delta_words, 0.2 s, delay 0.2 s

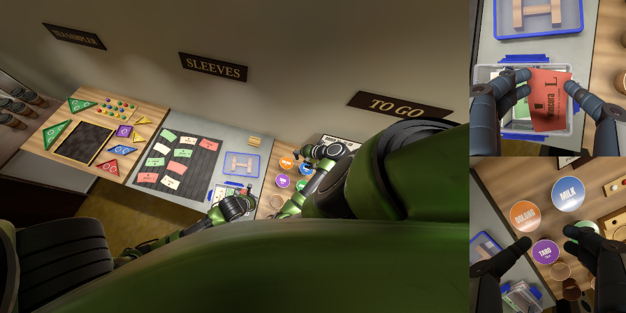R 343 738 308, 10 99 11, 78 -1 -63, 40, tips 0 -29 145, 12 27 147, -12 28 147. L 52 821 164, 0 86 51, 96 15 -25, 41, tips 0 29 145, 12 -29 146, -12 -29 147. Base. Camera 954, 0 91 41, 100 0 0

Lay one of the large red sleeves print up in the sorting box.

R right 0 open 1t500500500i500500500m500500500 L right 1 down 8 tipright 1 close 15t500496499i500502499m500503499 B500500500
